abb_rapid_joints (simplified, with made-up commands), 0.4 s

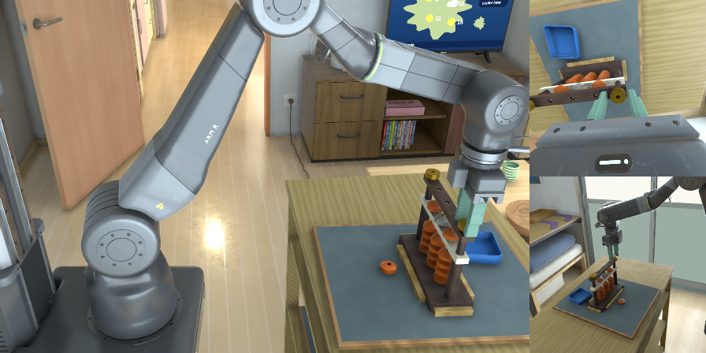R joints -12 42 66 0 72 -168, 641 58 1007, 0 0 -100, -1 -100 0, 38. Torso joints 458. Base. Camera 285 -685 1534, 1 86 -51, 100 -1 0
MoveAbsJ [-12.0,42.2,65.9,0.1,71.8,-167.7], v10, fine, tool0;
g_MoveTo 38.0;
Set_torso [458.0];
Set_base [0.0,0.0,0.0];

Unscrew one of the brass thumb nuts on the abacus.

MoveAbsJ [-12.0,42.3,65.8,0.1,71.8,-126.4], v10, fine, tool0;
Set_base [-0.1,0.0,0.0];
